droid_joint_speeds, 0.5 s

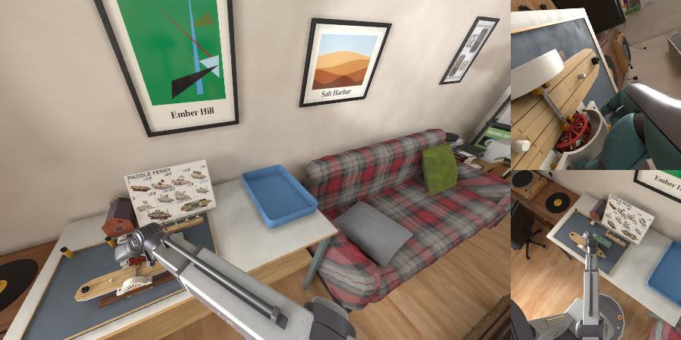R joints -41 87 96 21 -46 -71, 552 498 105, 46 4 -89, -7 100 0, 37, tips 13 9 122, 15 90 122, 7 32 70, -8 29 64, -17 31 56. Torso joints 635. Base. Camera 36 144 811, 77 -26 -58, -32 -95 0

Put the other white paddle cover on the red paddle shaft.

[-0.01, -0.03, 0.001, -0.02, 0.02, 0.01, 0.77, 0.003, 0.000, 0.000, 0.000, 0.000, 0.000, 0.000, 0.000, 0.000, 0.000, 0.000, 0.000, 0.000, 0.000, 0.000, 0.000, 0.000, 0.000, 0.000]
